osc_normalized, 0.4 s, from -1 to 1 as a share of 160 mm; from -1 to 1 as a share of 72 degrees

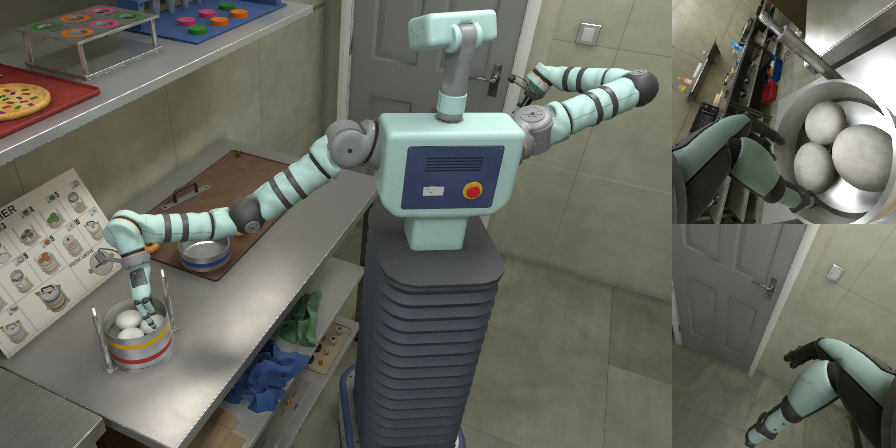R 457 -383 1169, 22 27 -94, 77 -63 0, 81, tips 13 -10 103, 18 89 104, 3 90 105. L -222 708 969, 6 -20 -98, 97 24 1, 45, tips 13 0 104, 12 -78 105, 6 -36 62. Base. Camera -1177 403 1884, 81 -10 -57, -9 -99 4

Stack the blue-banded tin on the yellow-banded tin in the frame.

[0.000, 0.000, 0.000, 0.000, 0.000, 0.000, -1.00, 0.000, 0.000, 0.000, 0.000, 0.000, 0.000, 0.000, 0.000, 0.000, 0.000, -0.004, 0.091, 0.000, 0.000, 0.000, -0.11, 0.000, 0.000, 0.000, 0.000, 0.000, 0.000, 0.000, 0.000, 0.000, 0.000, 0.000, 0.000]
